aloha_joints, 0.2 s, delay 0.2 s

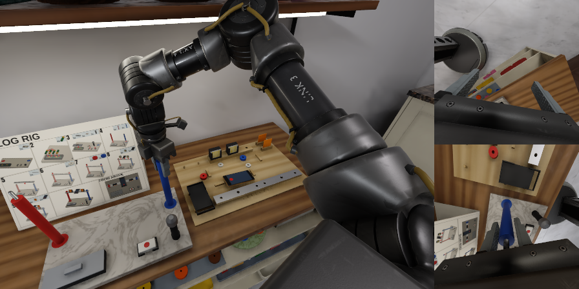R joints 119 18 -126 97 -61 24 65, 552 -184 194, 0 0 -100, -98 -19 0, 31. L joints 144 64 -131 136 -81 21 93, 354 411 234, 0 0 -100, 89 46 0, 110. Torso joints 676. Base. Head -38 38. Camera 117 -53 625, 61 -49 -62, -62 -78 0
[2.505, 1.123, -2.289, 2.379, -1.416, 0.361, 1.617, 1.00, 2.075, 0.320, -2.198, 1.687, -1.068, 0.424, 1.135, 0.29, 0.676, 0.000, 0.000, 0.000, -0.670, 0.669]

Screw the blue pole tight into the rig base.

[2.505, 1.122, -2.289, 2.379, -1.416, 0.362, 1.617, 1.00, 2.088, 0.310, -2.225, 1.689, -1.040, 0.433, 0.173, 0.29, 0.676, 0.000, 0.000, 0.000, -0.670, 0.669]
